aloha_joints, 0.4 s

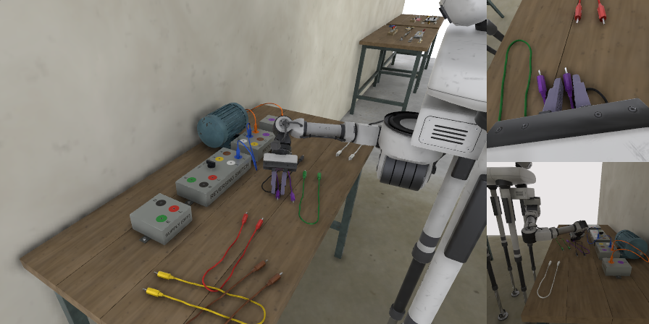R joints 85 75 -92 114 -60 89 -84, 575 -52 17, -28 65 -71, 92 40 1, 19. Torso joints 593. Base. Camera 232 741 646, 44 -73 -52, -86 -52 0
[1.480, 1.308, -1.612, 1.994, -1.046, 1.546, -1.457, 0.17, 0.593, 0.000, 0.000, 0.000]

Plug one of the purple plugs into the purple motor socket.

[1.479, 1.316, -1.599, 1.995, -1.034, 1.552, -1.452, 0.00, 0.593, 0.000, 0.000, 0.000]
